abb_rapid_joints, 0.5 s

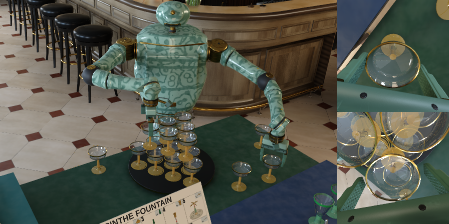R joints 90 32 -89 107 118 -108 19, 445 -110 235, -1 0 -100, 100 3 -1, 110. L joints 70 51 -76 60 106 -92 5, 536 465 107, -2 2 -100, -50 -86 0, 89. Torso joints 327. Base. Camera 1974 -118 1136, -88 5 -47, 4 100 3
T_ROB_R: MoveAbsJ [90.3,31.6,-89.1,107.0,118.4,-108.5,18.5], vmax, fine, tool0;
T_ROB_R: g_MoveTo 110.0;
T_ROB_L: MoveAbsJ [70.2,51.5,-75.6,59.6,105.6,-91.7,4.6], vmax, fine, tool0;
T_ROB_L: g_MoveTo 89.1;
Set_torso [326.7];
Set_base [0.0,0.0,0.0];

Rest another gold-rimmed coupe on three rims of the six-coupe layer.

T_ROB_R: MoveAbsJ [92.7,32.0,-88.9,107.5,121.3,-109.5,19.2], vmax, fine, tool0;
T_ROB_L: MoveAbsJ [71.6,53.2,-75.5,62.5,106.9,-94.3,6.8], vmax, fine, tool0;
T_ROB_L: g_MoveTo 84.0;
Set_base [0.0,0.3,0.0];
